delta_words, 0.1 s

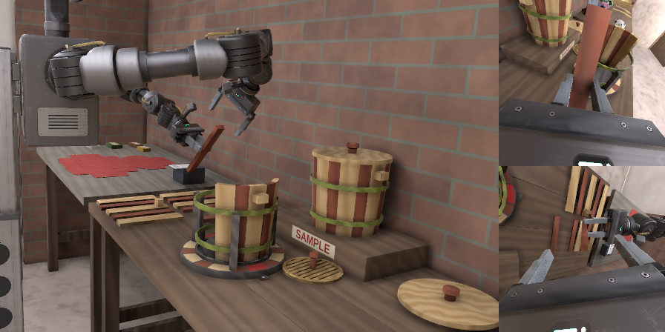R -65 158 1509, -46 78 43, -72 -61 33, 110. L -138 265 1588, 66 41 -63, -69 0 -73, 32. Base. Camera 1311, 1 20 98, 100 -6 0

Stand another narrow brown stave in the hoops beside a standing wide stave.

R left 1 down 2 away 8 tipnear 5 cw 9 tipleft 6 L right 0 close 32
